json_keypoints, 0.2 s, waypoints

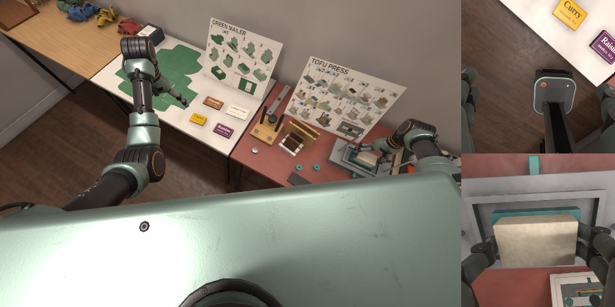R 343 -671 81, -1 0 -100, 60 80 -1, 78, tips 0 -50 146, 12 46 147, -12 46 147. L 590 194 266, 0 0 -100, 0 -100 0, 126, tips 0 75 145, 12 -74 147, -12 -74 147. Base. Camera 112 -9 832, 39 -4 -92, -11 -99 0
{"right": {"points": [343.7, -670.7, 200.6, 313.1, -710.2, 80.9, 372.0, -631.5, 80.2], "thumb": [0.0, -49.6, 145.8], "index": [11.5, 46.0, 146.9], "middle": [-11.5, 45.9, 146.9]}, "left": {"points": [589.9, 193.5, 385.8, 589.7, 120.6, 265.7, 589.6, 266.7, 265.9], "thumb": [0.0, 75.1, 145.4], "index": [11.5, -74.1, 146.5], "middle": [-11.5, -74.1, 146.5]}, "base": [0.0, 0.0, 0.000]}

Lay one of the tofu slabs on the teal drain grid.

{"right": {"points": [343.2, -670.6, 201.0, 311.2, -712.1, 81.3, 373.0, -629.5, 80.6], "thumb": [0.0, -52.8, 145.8], "index": [11.5, 49.3, 146.9], "middle": [-11.5, 49.2, 146.9]}, "left": {"points": [589.7, 193.7, 385.8, 589.6, 120.6, 265.8, 589.5, 266.7, 265.8]}, "base": [0.0, 0.1, 0.000]}
